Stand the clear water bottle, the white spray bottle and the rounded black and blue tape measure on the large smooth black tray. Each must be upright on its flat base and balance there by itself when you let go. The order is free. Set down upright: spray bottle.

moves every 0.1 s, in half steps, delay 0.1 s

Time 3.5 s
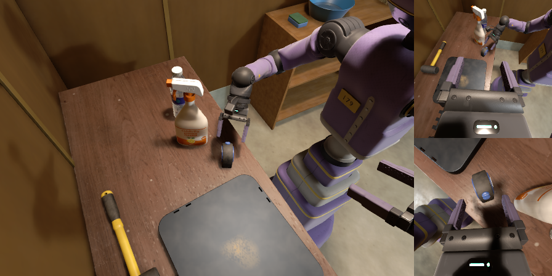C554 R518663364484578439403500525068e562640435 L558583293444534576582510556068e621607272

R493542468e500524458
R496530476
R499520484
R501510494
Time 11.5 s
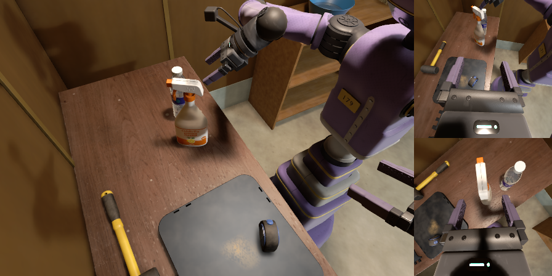C554 R499605377429571504506500600068e533593426 L558583293444534576582510556068e621607272

R479520503e503498508
R467534504e502508505
R457544506e501516503
R455546505499500502500
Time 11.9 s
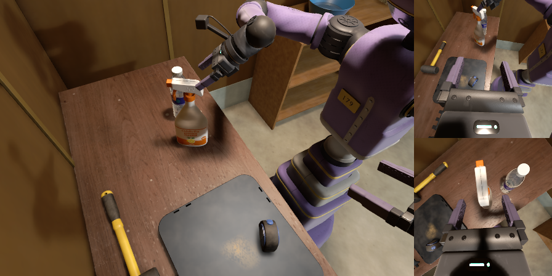C554 R493611377430571505506500600068e534593428 L558583293444534576582510556068e621607272

R463540504
R471530504
R480520504
R492510503
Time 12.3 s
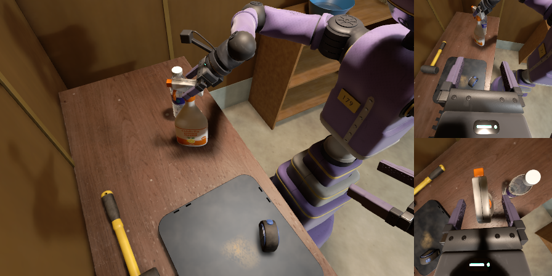C554 R485619377429571505507500600068e534597428 L558583293444534576582510556068e621607272

hold
hold
R501498503500500500460
R501498503500500500460
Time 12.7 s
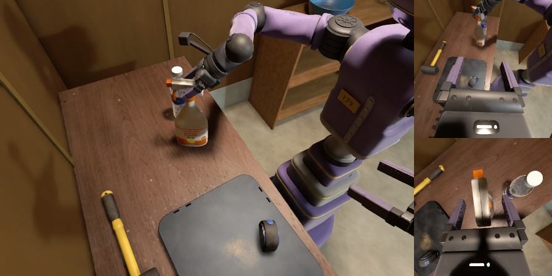C554 R484620378429570505506500600068e534598428 L558583293444534576582510556068e621607272

R502498501500500500460
R504498502500500500460
R504500502500500500462
hold
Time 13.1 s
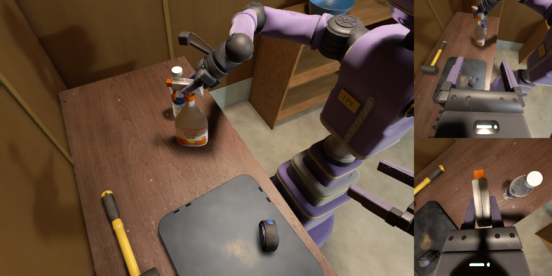C554 R484620377429570505506500600024e534598428 L558583293444534576582510556068e621607272

R503498504
R501488503
R501476503
R504458502
R504448500
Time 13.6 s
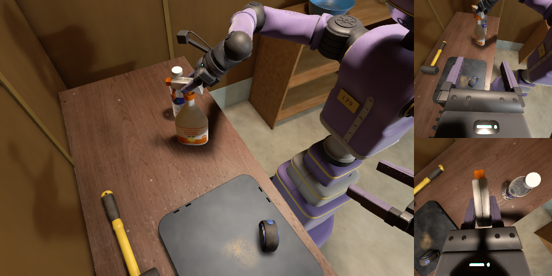C554 R484618378430571505507499600024e534597428 L557583293444534576582510556068e621607272

R504452500
R504462500
hold
R502492501
